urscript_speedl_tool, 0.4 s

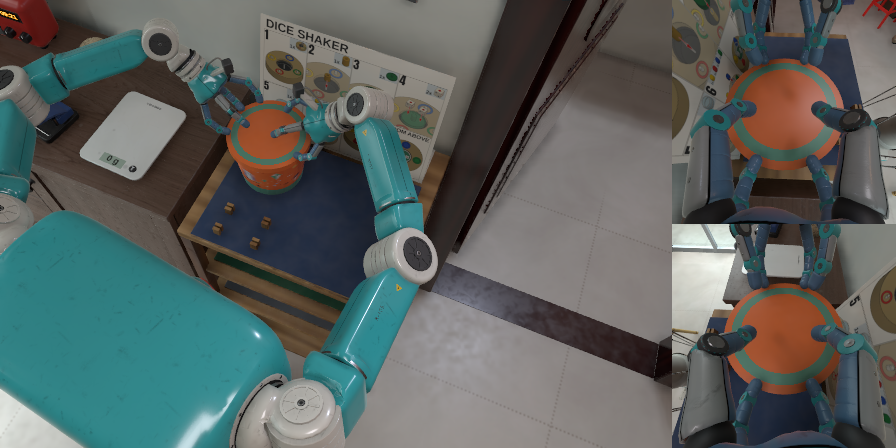R -59 967 722, -66 70 26, 72 50 49, 80, tips 0 -47 123, 46 0 123, 0 47 124, -47 0 123. L -168 967 765, 65 71 -25, 23 -50 -84, 80, tips 0 47 123, 47 0 123, 0 -47 124, -47 0 123. Camera 1150, 3 88 47, 100 -3 0

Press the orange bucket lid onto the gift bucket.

speedl(in_tool([-0.041, 0.040, -0.016, 0.00, 0.00, 0.00]), a=5) # right
rq_move(92) # right
set_thumb([0.000, 0.000, 0.000]) # right
set_index([0.000, 0.000, 0.000]) # right
set_middle([0.000, -0.001, -0.002]) # right
set_ring([0.004, 0.000, -0.002]) # right
speedl(in_tool([-0.041, -0.040, -0.016, -0.01, 0.02, 0.00]), a=5) # left
rq_move(93) # left
set_thumb([0.000, 0.000, 0.000]) # left
set_index([0.000, 0.000, 0.000]) # left
set_middle([0.000, 0.001, -0.003]) # left
set_ring([0.000, 0.000, 0.000]) # left
